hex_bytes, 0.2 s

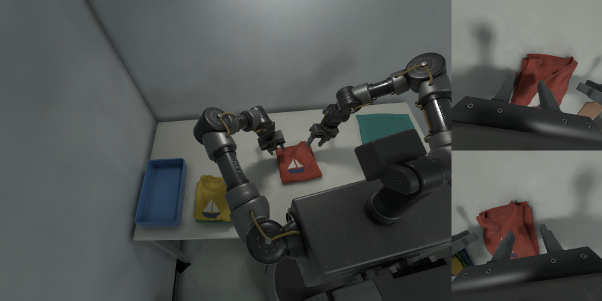R 280 1006 670, -30 95 -4, 95 30 11, 53. L 104 1008 650, 30 95 3, 95 -31 11, 47. Base. Camera 1074, -12 83 55, 99 14 0

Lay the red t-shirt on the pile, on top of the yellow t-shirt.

7EA7F38CF7817F37E781B7E27F68CA85A80F7F992C800800800
